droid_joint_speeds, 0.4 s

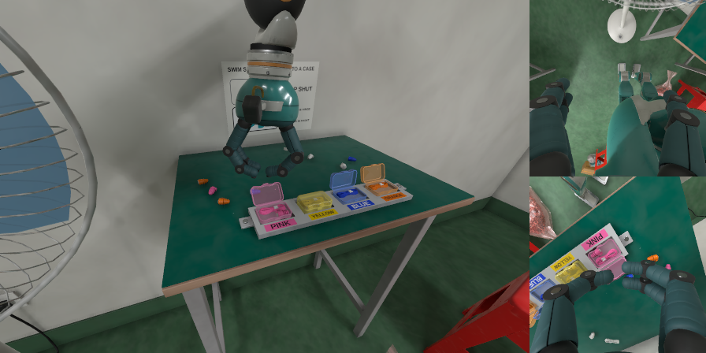R joints 100 81 -106 125 91 -57 27, 372 -258 83, 1 9 -100, 83 56 6, 10, tips 0 -14 130, 12 13 131, -12 13 131. L joints 152 79 -109 138 -50 76 -15, 259 169 317, 0 0 -100, 0 -100 0, 126, tips 0 75 145, 12 -74 147, -12 -74 147. Torso joints 473. Base. Head -45 31. Camera 171 -64 247, 61 -61 -51, -71 -71 0

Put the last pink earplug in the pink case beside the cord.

[-0.07, -0.32, 0.09, -0.47, 0.31, -0.19, -2.05, 0.92, 0.000, 0.000, 0.000, 0.000, 0.000, 0.000, 0.000, 0.000, 0.000, -0.02, -0.01, -0.01, 0.00, -0.01, -0.01, -0.01, 0.00, 0.000, 0.000, 0.000, 0.000, 0.000, 0.000, 0.000, 0.000, 0.000, 0.004, 0.000, 0.000, 0.000, 0.00, 0.00]
